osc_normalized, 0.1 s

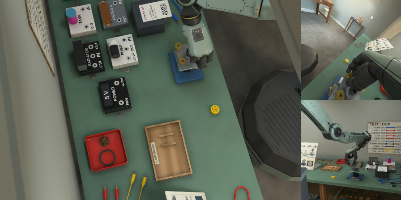R 507 -312 139, 0 0 -100, 23 97 0, 15, tips 19 39 148, 31 73 150, 8 72 150, -14 51 68. Base. Camera 1047 186 1591, -20 -29 -94, -84 54 1

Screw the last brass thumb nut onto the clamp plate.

[0.002, 0.000, -0.002, 0.000, 0.000, -0.062, 1.00, 0.000, 0.000, 0.000, 0.000, 0.000, 0.000, 0.000, 0.000, 0.000, 0.000, 0.000, 0.000, 0.000, 0.000, 0.000]
